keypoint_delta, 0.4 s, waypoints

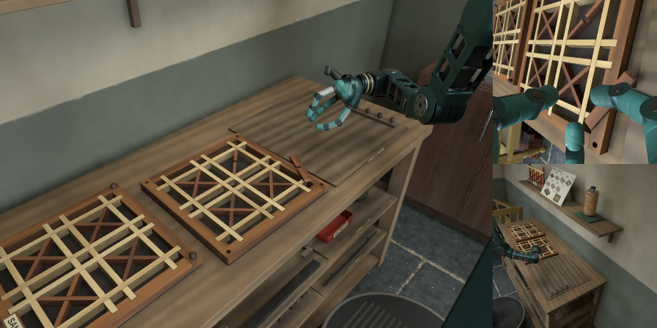R 196 564 970, -76 60 -23, 58 80 17, 34, tips 0 -26 152, 22 13 152, -22 13 153. Base. Camera 745, 0 60 80, 100 0 0

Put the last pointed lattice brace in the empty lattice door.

R511608495488477506486490503t500500500i500500500m500500500
